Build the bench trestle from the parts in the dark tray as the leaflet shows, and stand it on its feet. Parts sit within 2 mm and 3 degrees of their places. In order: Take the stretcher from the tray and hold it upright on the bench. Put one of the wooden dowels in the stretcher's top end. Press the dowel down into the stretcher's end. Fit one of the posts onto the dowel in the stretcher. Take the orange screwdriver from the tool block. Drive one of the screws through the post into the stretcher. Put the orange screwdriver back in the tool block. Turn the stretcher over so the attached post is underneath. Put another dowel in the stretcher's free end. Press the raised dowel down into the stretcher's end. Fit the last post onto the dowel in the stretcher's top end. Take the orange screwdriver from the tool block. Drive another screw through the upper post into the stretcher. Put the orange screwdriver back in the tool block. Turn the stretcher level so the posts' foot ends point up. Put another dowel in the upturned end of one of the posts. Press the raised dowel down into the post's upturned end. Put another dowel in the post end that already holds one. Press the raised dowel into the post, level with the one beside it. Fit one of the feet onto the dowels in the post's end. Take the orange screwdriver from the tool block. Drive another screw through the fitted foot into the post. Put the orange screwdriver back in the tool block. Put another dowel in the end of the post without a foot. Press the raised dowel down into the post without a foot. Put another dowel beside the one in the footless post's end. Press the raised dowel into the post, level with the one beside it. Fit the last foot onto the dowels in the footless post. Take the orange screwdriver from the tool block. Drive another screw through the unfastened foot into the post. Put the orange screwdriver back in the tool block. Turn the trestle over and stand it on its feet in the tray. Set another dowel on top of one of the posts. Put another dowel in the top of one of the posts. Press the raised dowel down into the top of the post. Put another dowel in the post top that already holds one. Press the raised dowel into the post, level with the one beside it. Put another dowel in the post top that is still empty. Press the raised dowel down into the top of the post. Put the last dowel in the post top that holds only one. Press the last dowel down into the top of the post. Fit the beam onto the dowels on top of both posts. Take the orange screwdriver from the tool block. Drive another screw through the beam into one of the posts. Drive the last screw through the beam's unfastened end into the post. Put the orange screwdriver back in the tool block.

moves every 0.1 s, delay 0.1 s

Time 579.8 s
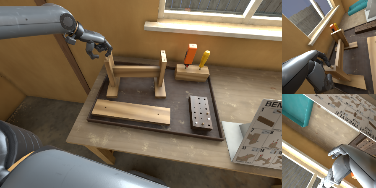C553 R642552341526500597500600500090t517493624i528599625m506600624r483601621e620522208 L452593378500600500420500440012t517471608i526428615m506456575r487460567e388522292

L504480499t500499500i501492497
L516492493i500500494
L530508488i500505495
L543518485i499510497
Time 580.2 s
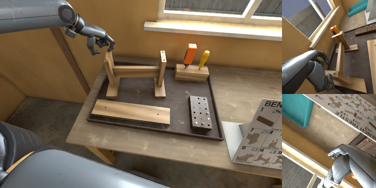C553 R642552341526500597500600500090t517493624i528599625m506600624r483601621e620522208 L457587377499600500420499440014t517471608i527423611m506456575r487460567e388521292

L550521482t500501500i499509499e511498518
L553521480
L553519480i500506500
L553521479500500499500
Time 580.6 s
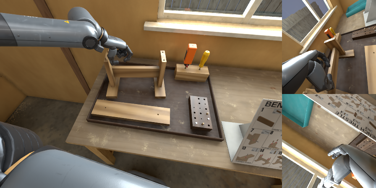C553 R642553341526500597500600500090t517493624i528599625m506600624r483601621e620522207 L475595370499600499420498440009t517471608i526433609m506456575r487460567e392521299

L554521479t501500499i500504499
L553521480t501491496i499509495m500500497r500500498e526509531
L553521480t500500499i500502499m500499500r500499500
L553521480t499501501i500497501m500500501r500500501
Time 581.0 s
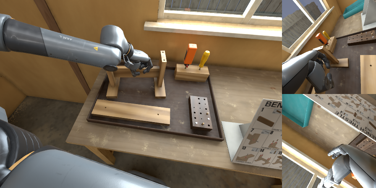C553 R642553341526500597500600500090t517493624i528599625m506600624r483601621e620522207 L498604361499600499420499440005t518469607i525440608m506456574r487460566e403524312

L554521480r500500501
L553520481e541522528
L553520481e543522524
R500500500 L553520481e546523520
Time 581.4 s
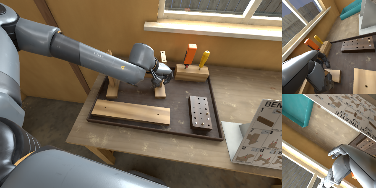C553 R642553341526500597500600500090t517493624i528599625m506600624r483601621e620522207 L524614352499600499420499440007t517470608i525437609m506456575r487460567e419532325

Re500499500 L553521480e548525516
L553520480e550524513
L552520480e551524507
L553521480e552525502
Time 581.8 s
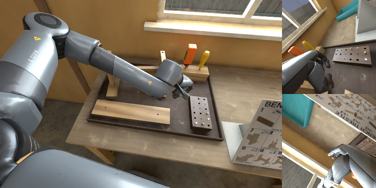C553 R642553341526500597500600500090t517493624i528599625m506600624r483601621e620522207 L547623343499600499420498440007t517470608i525437609m506456575r487460567e440542333

L553520481e551524497
L553520481500499499500e553524492
L549520482e550522488
L537515486501500499500e536515489
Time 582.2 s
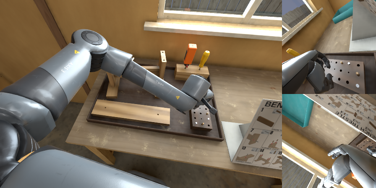C553 R642553341526500597500600500090t517493624i528599625m506600624r483601621e620522207 L570631334499600499420499440007t517470608i525437609m506456575r487460567e463552332

L523509492
L512505496
L505502499
hold
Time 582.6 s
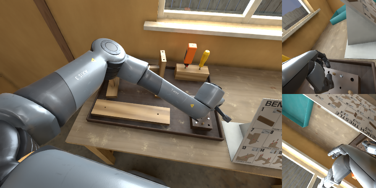C553 R641552341526500597500600500090t517493624i528599625m506600624r483601621e620522207 L580635331500600500420500440007t517470608i525437609m506456575r487460567e475556328

hold
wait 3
L499500500
hold
L499500500
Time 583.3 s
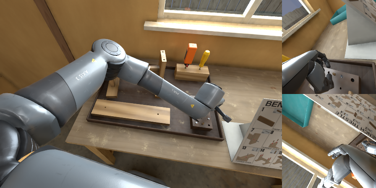C553 R642552341526500597500600500090t517493624i528599625m506600624r483601621e620522207 L580635331500600500420500440007t517470608i525437609m506456575r487460567e475556328

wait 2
L500501500
L500504500
L500507499
L500508499
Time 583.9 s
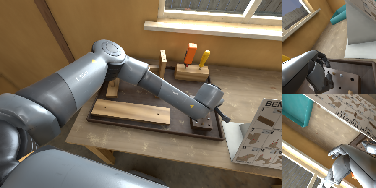C553 R642552341526500597500600500090t517493624i528599625m506600624r483601621e620522207 L580636331500600500420500440007t517470608i525437609m506456575r487460567e475557328

L500509500
L499510500
L499509500
L500508500
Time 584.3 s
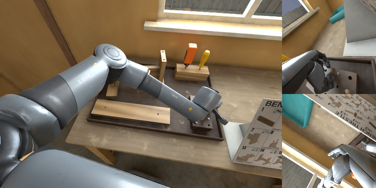C553 R642552341526500597500600500090t517493624i528599625m506600624r483601621e620522207 L579640331500600500420500440007t517470608i525437609m506456575r487460567e475559327

L500506500
hold
L500501500
Lt500496500i500502500
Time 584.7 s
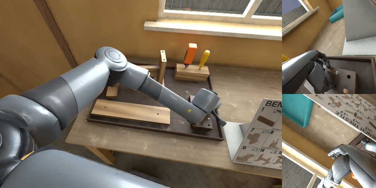C553 R642552341526500597500600500090t517493624i528599625m506600624r483601621e620522207 L580642331500600500420500440007t517470608i525437609m506456575r487460567e475561327

Lt500494500i499505500
hold
Li499505500
Lt500498500i499505500
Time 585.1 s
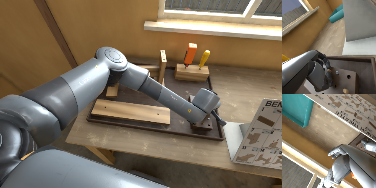C553 R642552341526500597500600500090t517493624i528599625m506600624r483601621e620522207 L580642331500600500420500440000t517465608i525441609m506456575r487460567e475561327

Li499505500
Lt500502500i500500499
Lt501499498i500501498m500500499r500500499
Lt501496497i500503497m500500497r500500497
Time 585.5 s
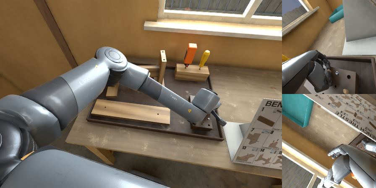C553 R642552341526500597500600500090t517493624i528599625m506600624r483601621e620522207 L580642331500600500420500440000t517465608i525444609m506456575r487460567e475561327

Li500505498
Lm500500497r500500497
Lt501496499m500500497r500500497
Lt501495499m500500497r500500497
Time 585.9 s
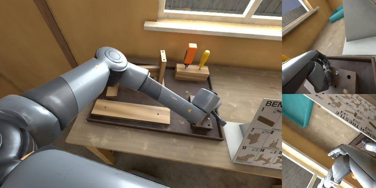C553 R642552341526500597500600500090t517493624i528599625m506600624r483601621e620522207 L580642331500600500420500440000t517464606i525445608m506456572r487460564e475561327

Li500505498m500500497r500500497
Lm500500497r500500497
Lt501495498m500500497
Lm500500497r500499498
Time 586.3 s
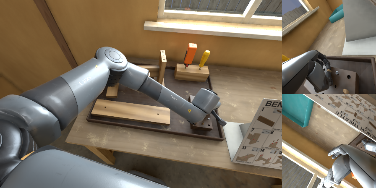C553 R642552341526500597500600500090t517493624i528599625m506600624r483601621e620522207 L580642331500600500420500440000t517463607i525445608m506456568r487460559e475561327

L500499499
L500497500m500499498r500499499
L499494500
L499490500m500499498r500499499
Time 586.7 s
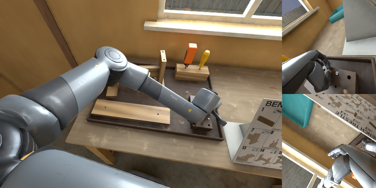C553 R642552341526500597500600500090t517493624i528599625m506600624r483601621e620522207 L580641331500600500420500440000t516463607i525445608m506456565r487459558e475561327

L500487500e500489502
L500484500
L500482500
L499481500
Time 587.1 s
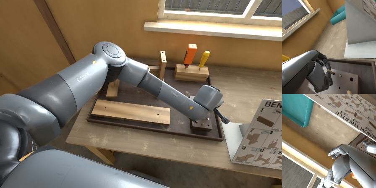C553 R642553341526500597500600500090t517493624i528599625m506600624r483601621e620522208 L580636331500600500420500440000t516463607i525445608m506455563r487458557e475558328

L497479502
L491477511
L483475520e480481508
Re500501500 L476471529500500499500e473476510
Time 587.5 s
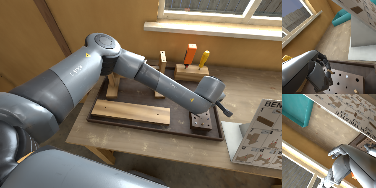C553 R641553341526500597500600500090t517493624i528599625m506600624r483601621e620522208 L577627334500600500420500440000t516463607i525445608m506455563r487458557e472553330

L473466533e469473509
L471465534e467475506
L472463534501500500500e469473503
L472464534501500499500
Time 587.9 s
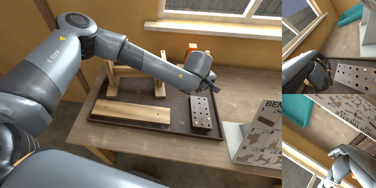C553 R642552341526500597500600500090t517493624i528599625m506600624r483601621e620521207 L565612348502600500420502440000t516463607i525445608m506455563r487458557e459541333

L472463534
L471465534
L471466535500500500500
L470469536e478482495
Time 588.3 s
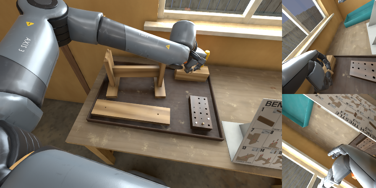C553 R642552341526500597500600500090t517493624i528599625m506600624r483601621e620522207 L553596363503600501420503440000t516463607i525445608m506455563r487458557e446532333

L468475538501500499500e477485494
L467484541
L465495543
L465504543
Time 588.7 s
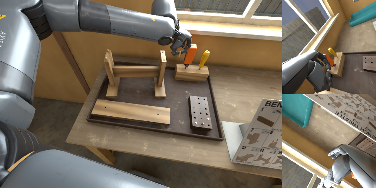C553 R642553341526500597500600500090t517493624i528599625m506600624r483601621e620522208 L539588380504600502420505440000t516463607i525445608m506455563r487458557e436527331

L468510539501499499500
L475510530
L485506518e498502500
L492502509
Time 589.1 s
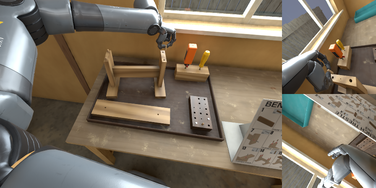C553 R642553341526500597500600500090t517493624i528599625m506600624r483601621e620522207 L527592395505600503420506440000t516463607i525445608m506455563r487458557e431530330

L497501503
L499501501500500500500
hold
hold
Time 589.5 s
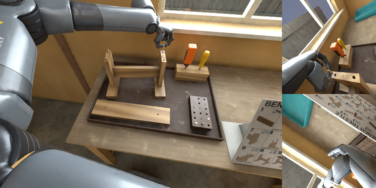C553 R642553341526500597500600500090t517493624i528599625m506600624r483601621e620522208 L525592397505600503420506440000t516463607i525445608m506455563r487458557e431530330

hold
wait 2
L500502499498500502500
L501504499495500503500
L501504499
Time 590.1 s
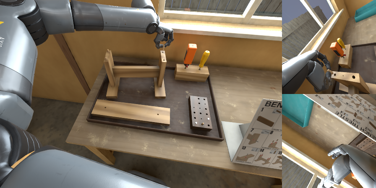C553 R642553341526500597500600500090t517493624i528599625m506600624r483601621e620522208 L525593396504600502420504440000t516463607i525445608m506455563r487458557e432530330

L500504499499500501500
L499504499
L500503500
L500503500
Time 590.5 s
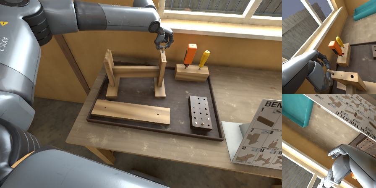C553 R642553341526500597500600500090t517493624i528599625m506600624r483601621e620522207 L525594396502600499420501440000t516463607i525445608m506455563r487458557e433531330

L500504500
L500505500
L500504500
L500503499
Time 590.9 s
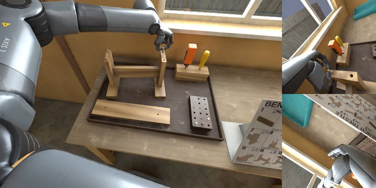C553 R642553341526500597500600500090t517493624i528599625m506600624r483601621e620522207 L525596396502600499420501440000t516463607i525445608m506455563r487458557e433532331

hold
L500503500
L500503500
hold
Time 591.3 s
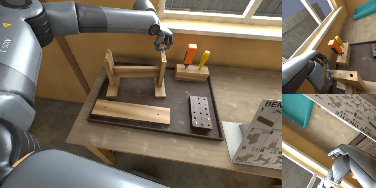C553 R642553341526500597500600500090t517493624i528599625m506600624r483601621e620522208 L525596396502600499420501440000t516463607i525445608m506455563r487458557e433532331

hold
hold
L500500500
hold
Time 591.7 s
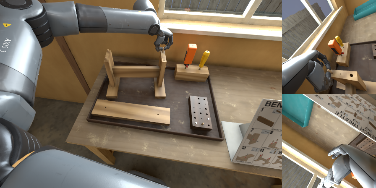C553 R642553341526500597500600500090t517493624i528599625m506600624r483601621e620522208 L525596396502600499420501440000t516463607i525445608m506455563r487458557e433532331

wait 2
Lt503496498
Lt501498499i500502499
Lt500501500i500499500
hold
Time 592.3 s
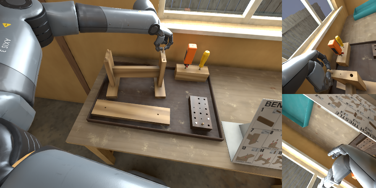C553 R642553341526500597500600500090t517493624i528599625m506600624r483601621e620522207 L525596396502600499420501440000t517464607i525445608m506455563r487458557e433532331

Lt500502500i500498500
Lt500502500i500497500
Lt500505500i500495500m500500501
Lt501506500i501493500m500501505r500501505
Lm500500506
Lm500500506r500501505
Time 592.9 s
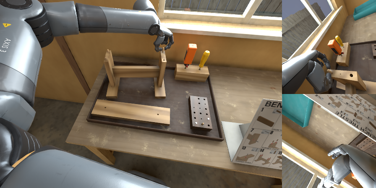C553 R642553341526500597500600500090t517493624i528599625m506600624r483601621e620522207 L525596396502600499420501440005t516469607i525439608m506455565r487458558e433532331

Lm500500506r500501505
L500494500m500501505r500501505
L500487499m500501504
L495488498m500500502
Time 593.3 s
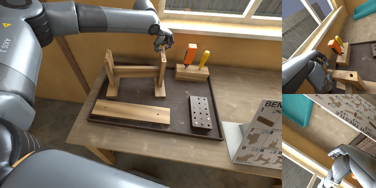C553 R642553341526500597500600500090t517493624i528599625m506600624r483601621e620522207 L525596396502600499420501440009t517472607i526436608m506456573r487460565e433532331

L489493496
L488498496
L492500497
L495502499
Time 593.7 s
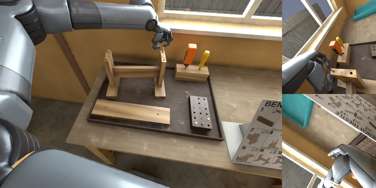C553 R642553341526500597500600500090t517493624i528599625m506600624r483601621e620522208 L522592395502600499420501440009t517472607i526436608m506456575r487460567e430530330

L499504499
L500507500t500500501
L500509500i500500501
L499512500i500499502
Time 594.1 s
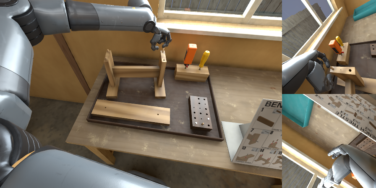C553 R642553341526500597500600500090t517493624i528599625m506600624r483601621e620522208 L521593394502600499420501440009t517472607i525437607m506456575r487460567e429530329

L499515499
L499517499i500498503
L499520499i500497504
L498522499
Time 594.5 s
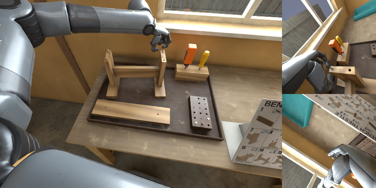C553 R642553341526500597500600500090t517493624i528599625m506600624r483601621e620522208 L522595395503600500420503440008t517472608i525438606m506456575r487460567e429532330

L498524499i500495505
L498524499i500494506
Li500494507
Li500493508
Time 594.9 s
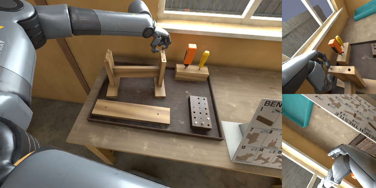C553 R642552341526500597500600500090t517493624i528599625m506600624r483601621e620522209 L522596396505600501420504440007t517472608i525439605m506456575r487460567e429533331

Li500492509
Li500491510
Li501490510
Li501489510
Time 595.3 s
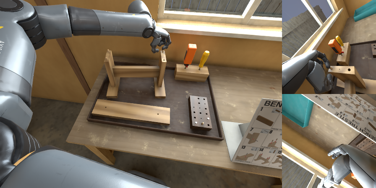C553 R642552341526500597500600500090t517493624i528599625m506600624r483601621e620522209 L522596396505600501420504440007t517472608i525439606m506456575r487460567e429533331

L498521499
L498513499i501488509e503499501
L498503500e501494499
L499495500i501489507e501493499
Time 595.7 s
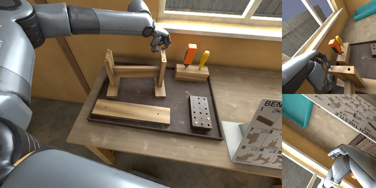C553 R642552341526500597500600500090t517493624i528599625m506600624r483601621e620522208 L522595395504600500420503440009t517472608i525437610m506456575r487460567e429532330

L501488501e502492499
L502481501i500493502
L501477499t500499500i501493499
L506486488i500496494
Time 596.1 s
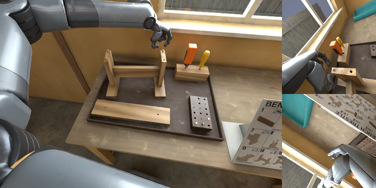C553 R641553341526500597500600500090t517493624i528599625m506600624r483601621e620522207 L521589394502600499420501440014t517472608i526426616m506456575r487460567e428529328

L514499475i500503494
L523510463i499507495
L529513455i499508498
L532516451i499506499e509500503
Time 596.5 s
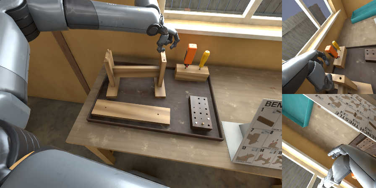C553 R642552341526500597500600500090t517493624i528599625m506600624r483601621e620522207 L529589382502600499420501440012t517471608i526429609m506456575r487460567e429527328

L531518451500501501500t500501500i499505500e513501504
L530521452i499505500
L529525453500500500500t500503499i500501499
L529528455t501493496i499508496m500500498r500500498
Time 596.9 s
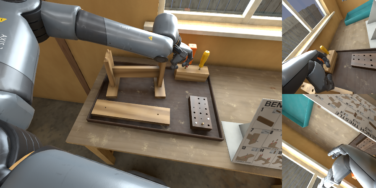C553 R642553341526500597500600500090t517493624i528599625m506600624r483601621e620522208 L542597362501600499420500440009t517472608i526436609m506456575r487460567e434528330

L528530456500500500500t500499500i500501500m500500501r500499500
L527532458t501495498i500506498m500500499r500500499
L526535457t500503501i500497502m500500501r500500501e529524504
L525537459t500502501
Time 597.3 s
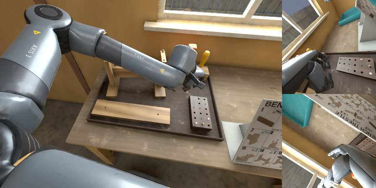C553 R642553341526500597500600500090t517493624i528599625m506600624r483601621e620522207 L554611343501600499420500440003t518468606i525440607m506456574r487460566e444538333

L525538460i500497502
L524539461501500501500
L524538462
L519531469e527523492
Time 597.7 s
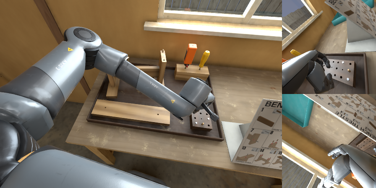C553 R642553341526500597500600500090t517493624i528599625m506600624r483601621e620522207 L565627325500600500420500440007t517470607i525437609m506456575r487460567e459550333

L512521479
L506511489
L503505495
L501502498
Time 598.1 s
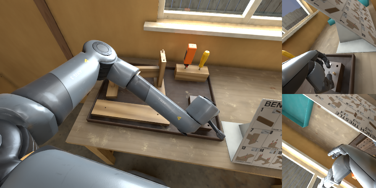C553 R641553341526500597500600500090t517493624i528599625m506600624r483601621e620522208 L570635317500600500420500440007t517471607i525437609m506456575r487460567e468558330

hold
hold
hold
hold
L500503501
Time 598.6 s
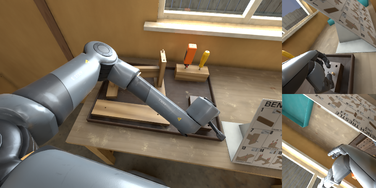C553 R641553341526500597500600500090t517493624i528599625m506600624r483601621e620522208 L570635317500600500420500440007t517471607i525437609m506456575r487460567e468559330

L500506501
L500508501
L500509501
L500510500
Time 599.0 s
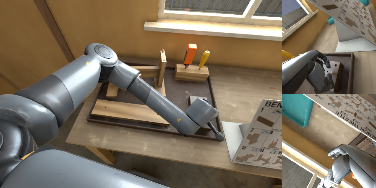C553 R642553341526500597500600500090t517493624i528599625m506600624r483601621e620522207 L570638318500600500420500440007t517471607i525437609m506456575r487460567e468560329

L500510499
L500508499
L500506500
hold
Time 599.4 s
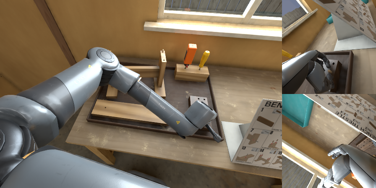C553 R642553341526500597500600500090t517493624i528599625m506600624r483601621e620522207 L570642317500600500420500440007t517471607i525437609m506456575r487460567e469563328

hold
hold
Lt500494500i500505500
hold
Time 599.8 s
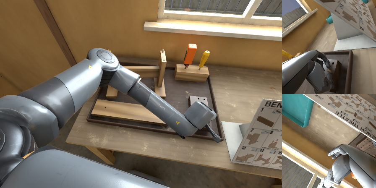C553 R642553341526500597500600500090t517493624i528599625m506600624r483601621e620522208 L570642317500600500420500440007t517471607i525437609m506456575r487460567e469563328

Li500505500
L500500500i500505500
Lt500498500i500505500
Lt500501500i500503500
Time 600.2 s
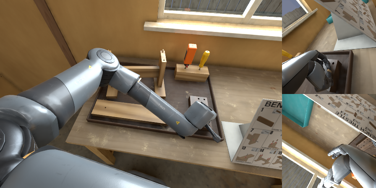C553 R642553341526500597500600500090t517493624i528599625m506600624r483601621e620522207 L570642317500600500420500440000t517465608i525444609m506456575r487460567e469563328

Lt500500499i500501499
Lt501497498i500502498m500500497r500500498
Lt501495497i500504497r500500497
Lm500500497
